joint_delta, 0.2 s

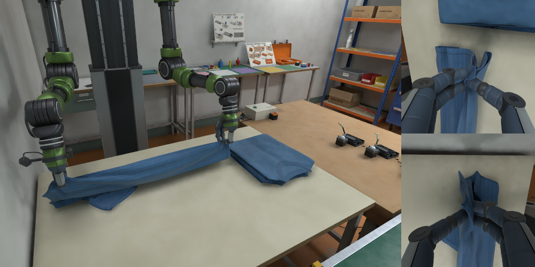R joints 7 2 91 4 -72 165, 469 -276 127, -32 -6 -95, -94 -10 33, 1, tips 0 -8 141, 12 10 145, -12 9 145. L joints 18 -2 96 5 -73 165, 430 333 128, -32 -1 -95, 95 5 -32, 0, tips 0 5 141, 12 -8 144, -12 -7 144. Torso joints 811. Base. Camera 1237 -155 623, -81 39 -44, 42 91 2

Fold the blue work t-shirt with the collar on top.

R499506490500504501499t500521488i500481491m500482491 L499504492500503501500t500482489i500518491m500518491
